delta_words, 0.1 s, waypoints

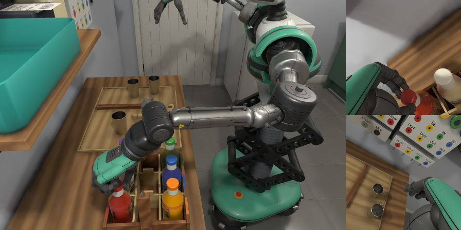R -10 270 1047, 0 100 0, -99 0 17, 96, tips 15 -12 123, 21 106 124, 4 106 125, -13 107 122, -28 104 102. L -135 469 367, 1 100 1, 100 -1 8, 20, tips 20 -30 124, 22 -69 126, 4 -61 125, -10 -43 56, -22 -42 51. Base. Camera 641, 0 58 81, 100 0 0

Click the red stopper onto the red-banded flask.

R down 1 L down 2 tipaway 0 open 2t499500500i500498500m500497500r500500500l500500500 B500500500
